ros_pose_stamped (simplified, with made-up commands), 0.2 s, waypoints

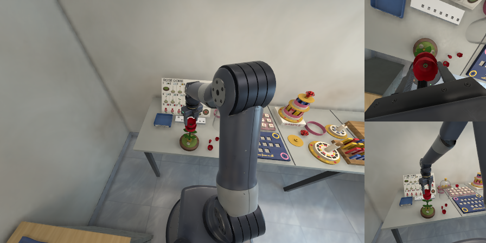R 501 157 247, 0 0 -100, 57 -82 0, 61. Base. Head 6 50. Camera 18 162 824, 63 6 -77, 10 -100 0
pose: {position: {x: 0.5015, y: 0.1574, z: 0.2468}, orientation: {x: -0.955, y: -0.296, z: 0.002, w: 0.001}}
gripper: {position: 0.0614}
base: {forward: 0.0000, left: 0.0000, turn_left: 0.000}
head: {pan: 0.099, tilt: 0.878}

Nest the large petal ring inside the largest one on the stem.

pose: {position: {x: 0.5014, y: 0.1573, z: 0.2410}, orientation: {x: -0.955, y: -0.296, z: 0.002, w: 0.001}}
gripper: {position: 0.0602}
base: {forward: -0.0001, left: 0.0000, turn_left: 0.000}
